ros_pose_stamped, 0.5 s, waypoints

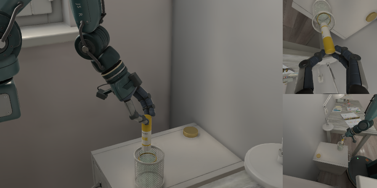R 444 -94 212, 47 -27 -84, 69 70 16, 16, tips 0 -16 122, 10 17 123, -10 12 122. Camera 122 -730 616, 39 81 -43, 90 -44 -1
pose: {position: {x: 0.4436, y: -0.0944, z: 0.2125}, orientation: {x: 0.383, y: 0.880, z: -0.034, w: 0.281}}
gripper: {position: 0.0159}
thumb: {thumb_x: 0.0000, thumb_y: -0.0161, thumb_z: 0.1220}
index: {index_x: 0.0097, index_y: 0.0168, index_z: 0.1234}
middle: {middle_x: -0.0097, middle_y: 0.0116, middle_z: 0.1221}

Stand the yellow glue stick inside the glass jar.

pose: {position: {x: 0.4452, y: -0.0961, z: 0.1750}, orientation: {x: 0.386, y: 0.876, z: -0.017, w: 0.287}}
gripper: {position: 0.0005}
thumb: {thumb_x: 0.0000, thumb_y: -0.0099, thumb_z: 0.1199}
index: {index_x: 0.0097, index_y: 0.0077, index_z: 0.1204}
middle: {middle_x: -0.0097, middle_y: 0.0100, middle_z: 0.1214}
